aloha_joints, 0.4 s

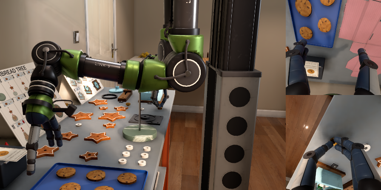R joints 74 -16 98 -40 -73 -97, 92 -511 876, 0 0 -100, 85 53 0, 2, tips 0 -9 146, 12 10 147, -12 10 147. L joints 3 -9 109 -40 -94 -102, 409 311 982, 0 0 -100, 5 100 0, 126, tips 0 75 145, 12 -74 147, -12 -74 147. Torso joints 816. Base. Camera 151 960 1302, 2 -97 -25, -100 -2 1
[0.060, -0.149, 1.901, -0.694, -1.638, -1.776, 1.00, 0.000, 0.075, 0.145, 0.012, -0.074, 0.147, -0.012, -0.074, 0.147, 1.298, -0.287, 1.708, -0.702, -1.272, -1.694, 0.01, 0.000, -0.009, 0.146, 0.012, 0.010, 0.147, -0.012, 0.010, 0.147, 0.816, 0.000, 0.000, 0.000]

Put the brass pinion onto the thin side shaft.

[0.060, -0.149, 1.901, -0.694, -1.638, -1.776, 1.00, 0.000, 0.075, 0.145, 0.012, -0.074, 0.147, -0.012, -0.074, 0.147, 1.300, -0.296, 1.753, -0.695, -1.299, -1.720, 0.00, 0.000, -0.003, 0.143, 0.012, 0.005, 0.145, -0.012, 0.006, 0.145, 0.816, 0.000, 0.000, 0.000]
